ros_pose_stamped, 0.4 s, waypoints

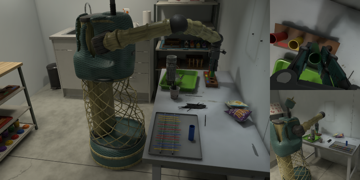R 778 245 127, 0 0 -100, 22 -98 0, 26. Base. Camera 874 -1502 778, -37 82 -45, 92 39 -4
pose: {position: {x: 0.7779, y: 0.2450, z: 0.1269}, orientation: {x: -0.994, y: -0.109, z: -0.003, w: 0.001}}
gripper: {position: 0.0261}
base: {forward: 0.0000, left: 0.0000, turn_left: 0.000}

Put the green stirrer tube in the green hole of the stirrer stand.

pose: {position: {x: 0.7782, y: 0.2478, z: 0.1256}, orientation: {x: -0.994, y: -0.110, z: -0.005, w: 0.003}}
gripper: {position: 0.0252}
